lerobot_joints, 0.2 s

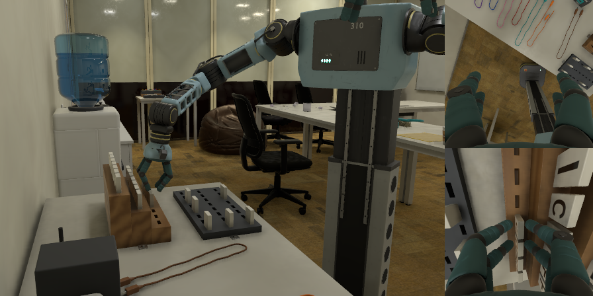R joints 25 63 -46 86 57 -65 51, 464 -433 111, 15 -8 -99, 84 -51 17, 18, tips 19 -17 131, 19 18 132, -19 17 130, -19 -17 131. L joints 138 36 -122 78 -54 98 -56, 503 232 562, 0 0 -100, 0 -100 0, 112, tips 19 66 131, 19 -66 131, -19 -66 131, -19 66 131. Torso joints 822. Base. Camera 1219 461 468, -76 -62 -20, -64 77 1
{"right_j1.pos": 25.0, "right_j2.pos": 62.6, "right_j3.pos": -46.4, "right_j4.pos": 86.0, "right_j5.pos": 57.4, "right_j6.pos": -64.6, "right_j7.pos": 50.6, "right_grip.pos": 17, "right_thumb_x.pos": 18.8, "right_thumb_y.pos": -17.0, "right_thumb_z.pos": 131.2, "right_index_x.pos": 18.6, "right_index_y.pos": 17.6, "right_index_z.pos": 131.6, "right_middle_x.pos": -18.6, "right_middle_y.pos": 16.8, "right_middle_z.pos": 130.5, "right_ring_x.pos": -18.6, "right_ring_y.pos": -16.7, "right_ring_z.pos": 130.8, "left_j1.pos": 137.9, "left_j2.pos": 36.4, "left_j3.pos": -122.0, "left_j4.pos": 78.3, "left_j5.pos": -54.1, "left_j6.pos": 98.0, "left_j7.pos": -56.4, "left_grip.pos": 100, "left_thumb_x.pos": 18.6, "left_thumb_y.pos": 66.1, "left_thumb_z.pos": 131.0, "left_index_x.pos": 18.6, "left_index_y.pos": -66.1, "left_index_z.pos": 131.0, "left_middle_x.pos": -18.6, "left_middle_y.pos": -66.1, "left_middle_z.pos": 131.0, "left_ring_x.pos": -18.6, "left_ring_y.pos": 66.1, "left_ring_z.pos": 131.0, "t1.pos": 822.1, "forward.pos": 0.0, "left.pos": 0.0, "turn_left.pos": 0.0}

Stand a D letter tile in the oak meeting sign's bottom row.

{"right_j1.pos": 23.2, "right_j2.pos": 65.2, "right_j3.pos": -46.4, "right_j4.pos": 95.6, "right_j5.pos": 55.2, "right_j6.pos": -67.2, "right_j7.pos": 58.2, "right_grip.pos": 18, "right_thumb_x.pos": 18.8, "right_thumb_y.pos": -17.2, "right_thumb_z.pos": 131.2, "right_index_x.pos": 18.6, "right_index_y.pos": 18.7, "right_index_z.pos": 131.5, "right_middle_x.pos": -18.6, "right_middle_y.pos": 17.9, "right_middle_z.pos": 131.5, "right_ring_x.pos": -18.6, "right_ring_y.pos": -17.4, "right_ring_z.pos": 130.8, "left_j1.pos": 138.0, "left_j2.pos": 36.4, "left_j3.pos": -122.0, "left_j4.pos": 78.3, "left_j5.pos": -54.1, "left_j6.pos": 98.0, "left_j7.pos": -56.4, "left_grip.pos": 100, "left_thumb_x.pos": 18.6, "left_thumb_y.pos": 66.1, "left_thumb_z.pos": 131.0, "left_index_x.pos": 18.6, "left_index_y.pos": -66.1, "left_index_z.pos": 131.0, "left_middle_x.pos": -18.6, "left_middle_y.pos": -66.1, "left_middle_z.pos": 131.0, "left_ring_x.pos": -18.6, "left_ring_y.pos": 66.1, "left_ring_z.pos": 131.0, "t1.pos": 822.1, "forward.pos": 0.1, "left.pos": 0.0, "turn_left.pos": 0.0}
